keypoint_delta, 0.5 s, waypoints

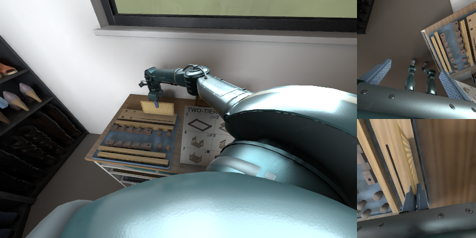R -137 500 587, 0 100 0, 14 0 99, 4. L -458 175 177, 0 100 0, 74 0 67, 110. Base. Head -42 47. Camera 610, 0 73 68, 100 0 0

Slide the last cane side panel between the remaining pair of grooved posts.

R503466500500500505499500496 L500500500 B500500500
